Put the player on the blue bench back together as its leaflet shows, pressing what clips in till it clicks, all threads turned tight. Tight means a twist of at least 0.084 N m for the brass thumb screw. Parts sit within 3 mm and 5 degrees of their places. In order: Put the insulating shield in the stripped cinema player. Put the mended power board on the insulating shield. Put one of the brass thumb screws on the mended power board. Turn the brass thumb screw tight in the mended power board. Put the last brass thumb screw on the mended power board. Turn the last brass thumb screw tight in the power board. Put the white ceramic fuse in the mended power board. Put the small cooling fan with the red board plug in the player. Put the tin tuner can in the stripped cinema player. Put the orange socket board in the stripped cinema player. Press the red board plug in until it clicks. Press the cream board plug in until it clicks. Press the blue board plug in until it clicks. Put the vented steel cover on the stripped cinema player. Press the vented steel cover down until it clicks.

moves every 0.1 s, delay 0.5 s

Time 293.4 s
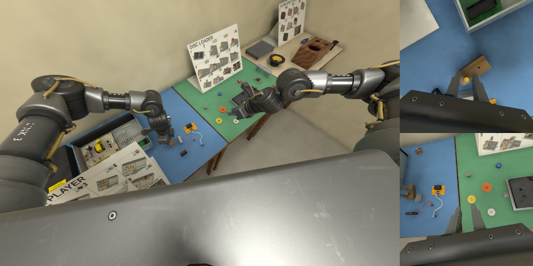C561 R541634349460582541571500570022e630561315 L460670325500600500501500600026e408571313

hold
hold
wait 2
L500495499
L500487499
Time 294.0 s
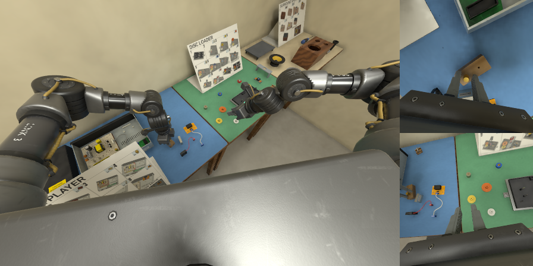C561 R541634349460582541571500570022e630561315 L460670325500600500501500600017e408571313

L496478501500497500500
L489470502500492500500
L476469503500482500500e476477495
L461474505500470500500e464479488
L450481506499462500500
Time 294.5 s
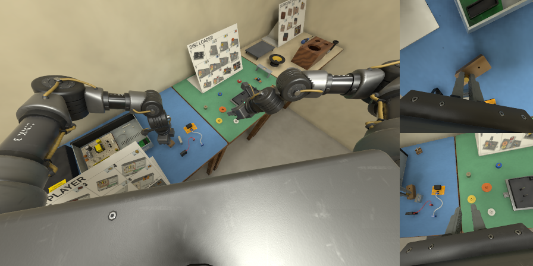C561 R541635349460582541571500570022e630561315 L460669325500600500501500600011e408570313

L446485507499459500500
L446487507500458500500
L446489507500458500500e462491475
L447492507500458500500e468484477
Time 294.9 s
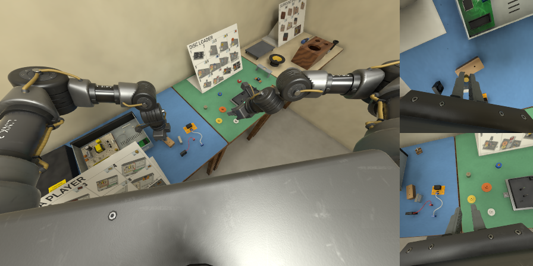C561 R541635349460582541571500570022e629561315 L455658326500600500488500599011e402563312

L447494507500459501500e473486479
L447496507500459501500e474494477
L447499507500459500500e476501477
L446500508500458500500e480501479
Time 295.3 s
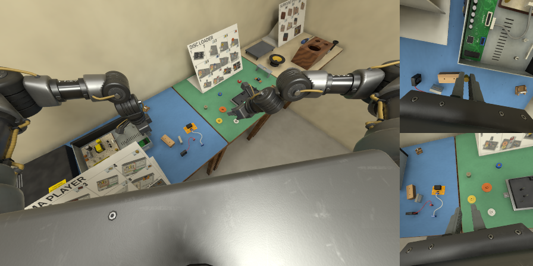C561 R541634349460582541571500570022e630561315 L434651328500600500436500577011e385558303

L447503507500459500500e483504481
L447505506500459501500e486504482
L446508506500458501500
L452514507501463500500
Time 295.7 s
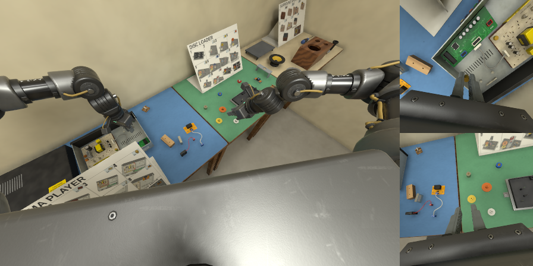C561 R541634349460582541571500570022e630561315 L412648331500600500404500527011e372554294

L463524505501472500500
L477532503500482501500
L490537502500492501500
L499530501
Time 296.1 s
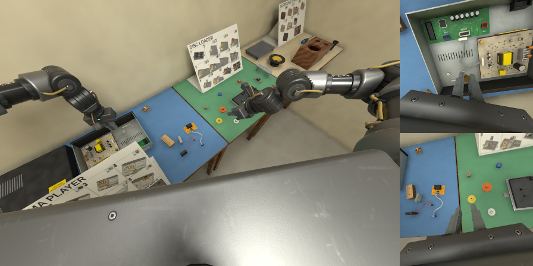C561 R541635349460582541571500570022e630561315 L390650334500600500406500467011e365555286

L502515500
hold
hold
hold
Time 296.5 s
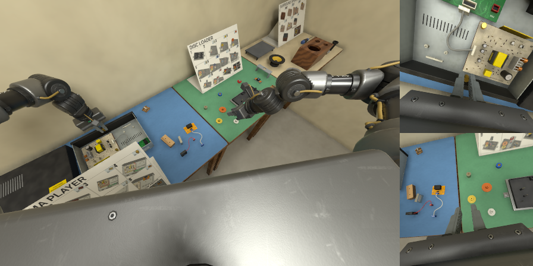C561 R541635349460582541571500570022e630561315 L373661337500600499429500429011e365564284

L500502500
L501505499
L501506499
L500504500
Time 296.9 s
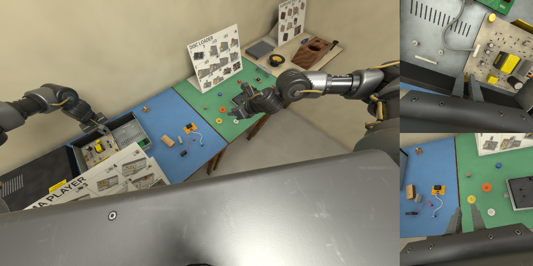C561 R541635349460582541571500570022e630561315 L373667337500600500429500429011e366567284

L500504500
L500504499
hold
hold
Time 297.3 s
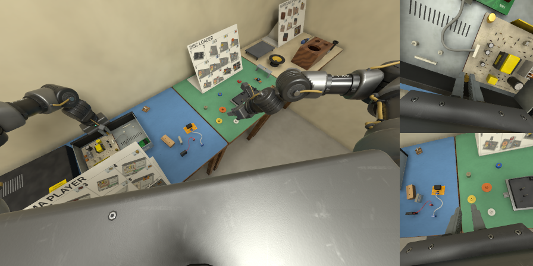C561 R541635349460582541571500570022e630561315 L373668337500600500429500429011e366567284

L500501500500521499500
L500501500500543500500
L500501500500554500500
L500501500500555500500e502489506
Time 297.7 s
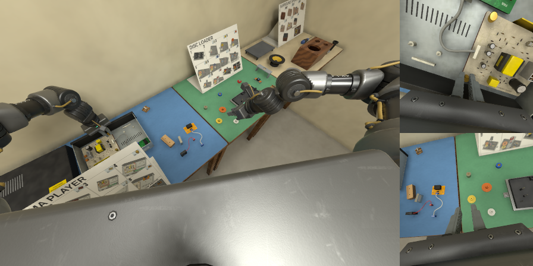C561 R541635349460582541571500570022e630561315 L373670337500600500429500429011e367569285

L500501500500554500500
L500501500500554500500
L500501500500554500500
L500501500500555500500
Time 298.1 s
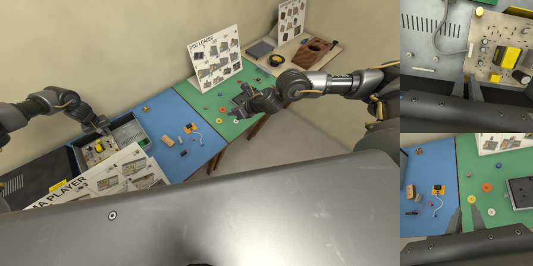C561 R541635350460582541571500570022e630561315 L373670337500600500412500453011e366568285

L500501500500555500500
L500501500500554500500e501498501
L500501500500554500500
L500501500500554500500e500501499
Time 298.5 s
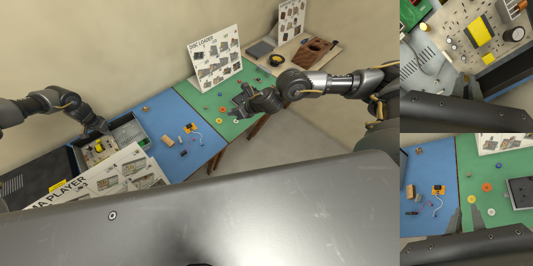C561 R541635349460582541571500570022e630561315 L373669337500600500404500529011e367563287

L500501500500554500500
L501501500500554500500e501499500
L501501500501554500500e499502500
L501501500501554500500e498504499
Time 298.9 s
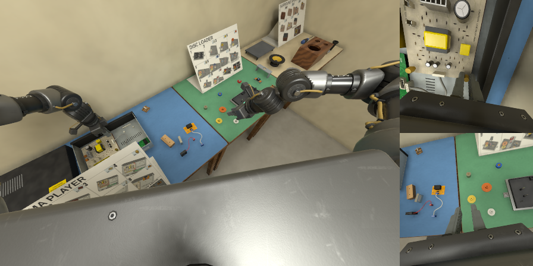C561 R541635349460582541571500570022e630561315 L372669337500600500454500589011e368561289

L501501500500555500500
L501501500500554500500e500502499
L501501500500554500500
L501501500500554500500e500502500
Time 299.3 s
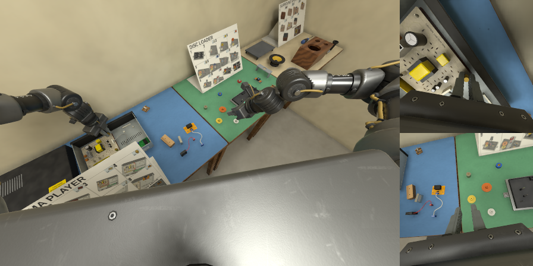C561 R541634349460582541571500570022e630561315 L372669337500600500530500595011e369560289

L501501500500555500500e500501499
L501501500500554500500e500500499
L501501500500554500500e500500499
L501501499500554500500e499502499
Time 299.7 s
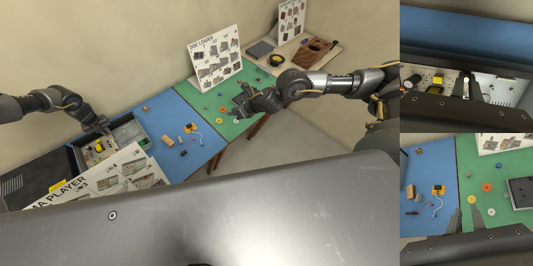C561 R541635349460582541571500570022e630561315 L373669337500600500588500547011e369560289

L501501499500555500500
L501501499500555500500e500500500
L501501499500554500500
L501501499500554500500
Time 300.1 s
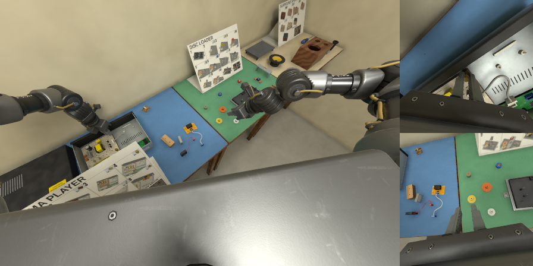C561 R541635349460582541571500570022e630561315 L373669337500600500595500470011e369560289

L500501499500554500500
L500501499500550500500
L500500499500532500500
L500500500500513500500
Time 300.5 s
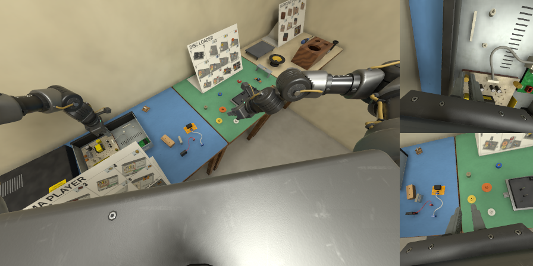C561 R541635349460582541571500570022e630561315 L373669337500600500546500411011e369560289

hold
hold
hold
L500500500500500500510
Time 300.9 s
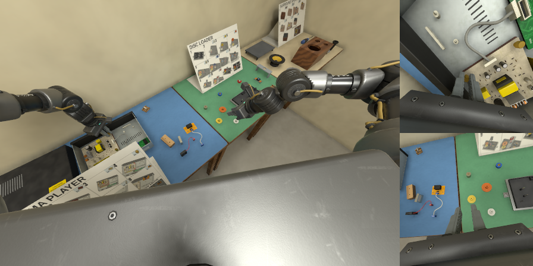C561 R541635349460582541571500570022e630561315 L373669337500600500472500404011e370557291

L500500500500500500508
hold
hold
L500500500500488500500
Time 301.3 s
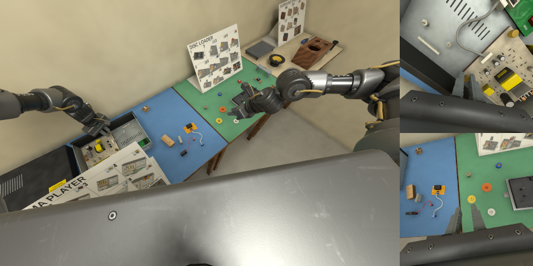C561 R541635349460582541571500570022e630561315 L373669337500600500461500408011e370556292

L500499500500466500500
L499499500500450500500
L499499500500445500500
L499500499499445500500
L500500500500444500500
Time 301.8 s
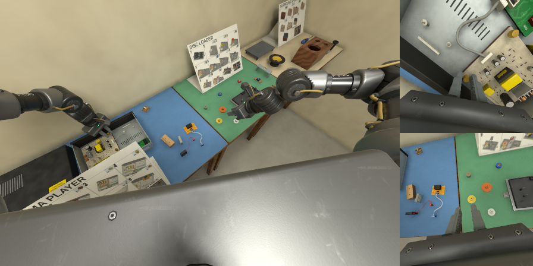C561 R541635349460582541571500570022e630561315 L373669337500600500461500408019e370556292

L501500500500445500500
L500500500500444500500e498508496
L500500500500444500500
L500500500500445500500
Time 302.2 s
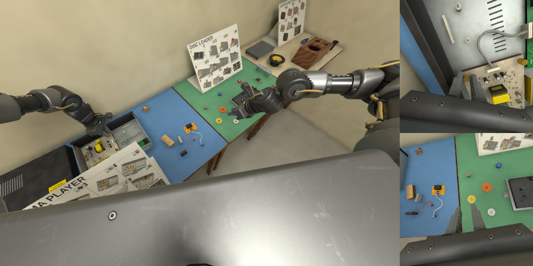C561 R541635349460582541571500570022e630561315 L373669337500600500521500402019e368559289

L500500500500445500500
L500500500500445500500
L500500500500444500500
L500500500500444500500
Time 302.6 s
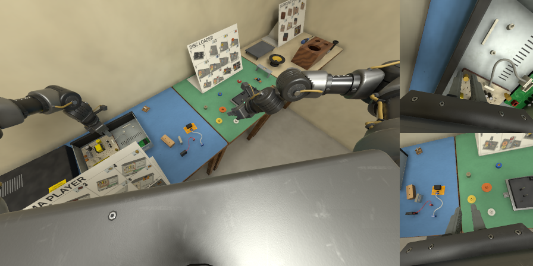C561 R541635349460582541571500570022e630561315 L373669337500600500590500457019e367565287

L500500499500445500500
L500500500500445500500
L500500500500444500500e500505498
L500500500500444500500
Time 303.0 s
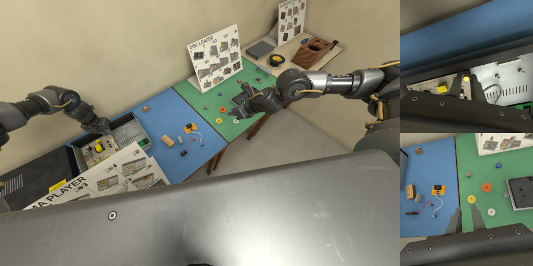C561 R541635349460582541571500570022e630561315 L373669337500600500597500525019e367568285

L500499500500445500500
L500500500500444499500
L500501500500444499500
L500500500499444500500
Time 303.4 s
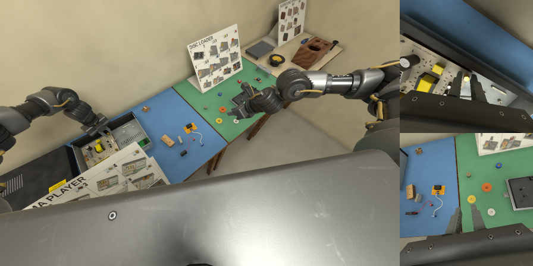C561 R541635349460582541571500570022e630561315 L373669337500600500549500587019e366572283

L501500500499444500500
L501500499500444500500e500505498
L500500499500445500500
L499499500500445500500e500500500
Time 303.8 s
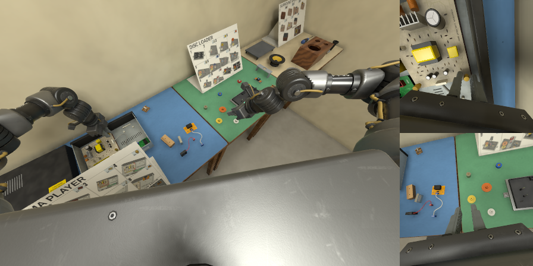C561 R541635349460582541571500570022e630561315 L373669337500600501471500596019e366575282

L500500500500445500500e500498501
L500500501500444500500e500498501
L500500500500443500500e500500500
L500500500500444500500
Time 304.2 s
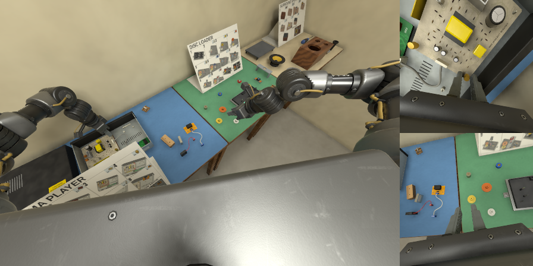C561 R541635349460582541571500570022e630561315 L373669337500600500410500544019e367578281

L500500499500444499500
L501500499500444499500
L500500499500456500500
L500500500500478500500
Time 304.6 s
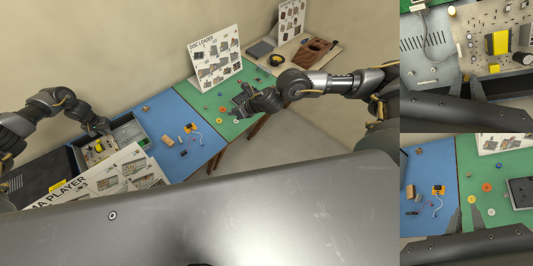C561 R541634349460582541571500570022e630561315 L373669337500600500406500467019e367578281

hold
hold
L500500500500501500480
hold
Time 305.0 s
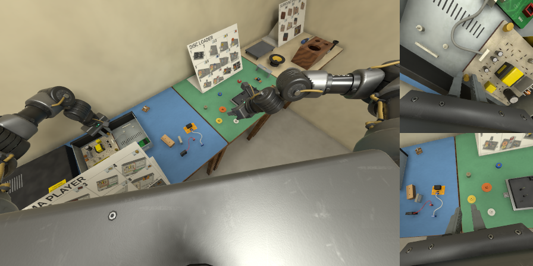C561 R541634349460582541571500570022e630561315 L373669337500600500467500405019e368582280

L500500500500500500500
hold
L500499500500504500500
L500499500500522500500
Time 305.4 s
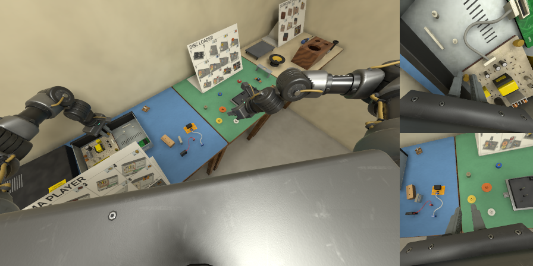C561 R541634349460582541571500570022e630561315 L373669337501600500478500402019e368582280

L500499500500543500500e498490502
L500499500500553500500
L500499500500556500500
L500499500500555500500
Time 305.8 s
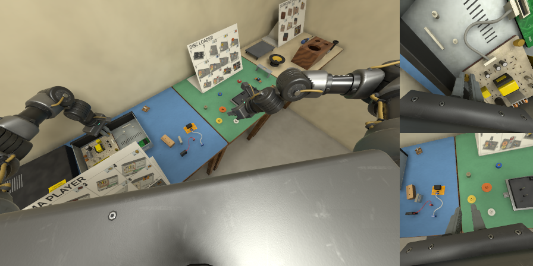C561 R541634349460582541571500570022e630561315 L373669337501600500478500402011e368582280

L500499500501556500500
L500499500501556500500
L500499500500555500500e499489503
L500499500500556501500
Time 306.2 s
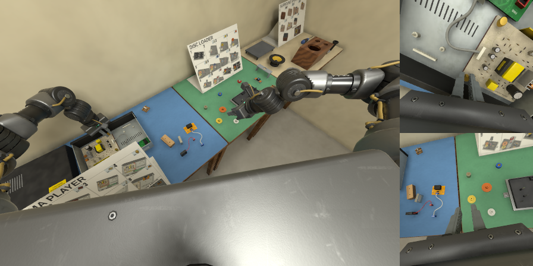C561 R541635349460582541571500570022e630561315 L373669337501600500433500426011e367579281

L500499500500556501500
L500499500500556500500
L500499500500556500500
L500499500500556500500e500488503
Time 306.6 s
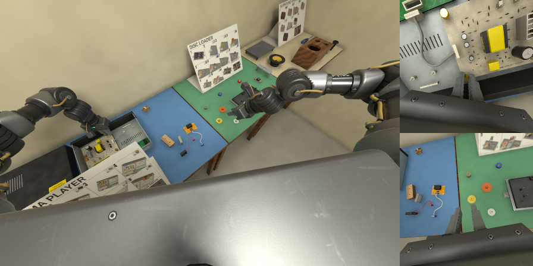C561 R541635349460582541571500570022e630561315 L373669337501600500400501497011e367577282

L500499500501555500500
L500499500501555500500
L500499500500556500500
L501499500500556500500
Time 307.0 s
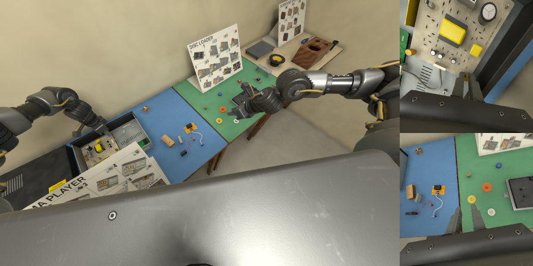C561 R541635349460582541571500570022e630561315 L373669337500600500428500570011e366573283

L501499500500555500500e502487505
L501499500500555500500
L500499500501555500500
L500499500501556500500
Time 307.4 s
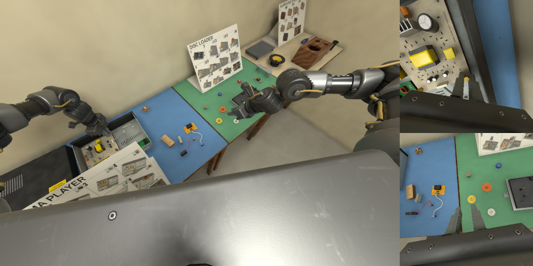C561 R541635349460582541571500570022e630561315 L373669337500600500501500600011e366569285

L500499500500555500500
L500499500500556500500
L500499500500557500500e501497501
L500499500500556500500
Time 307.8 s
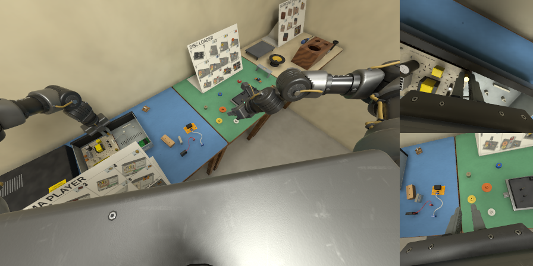C561 R541635349460582541571500570022e630561315 L373669337500600500573500569011e368564287

L500499500501556500500e499499500
L500499500501555500500e498501498
L500499500500555500500
L500499500500556500500
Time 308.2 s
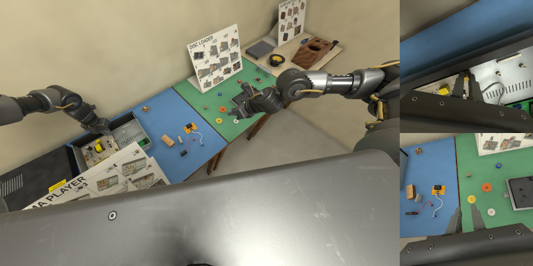C561 R541635349460582541571500570022e630561315 L373669337500600500600500495011e369560289

L500499500500554500500
L500499500500545500500
L500499500500534500500
L500499500500524500500
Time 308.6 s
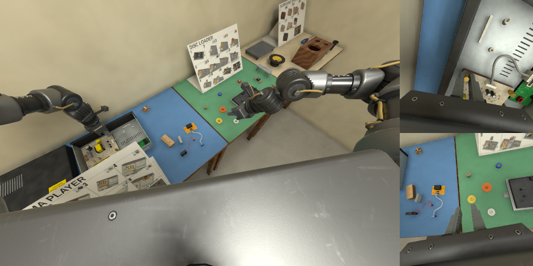C561 R541635349460582541571500570022e630561315 L373669337500600500565500424011e368560289

L500499500500517500500
L500499500500512500500
L500499500500509500500
L500499500500506500500
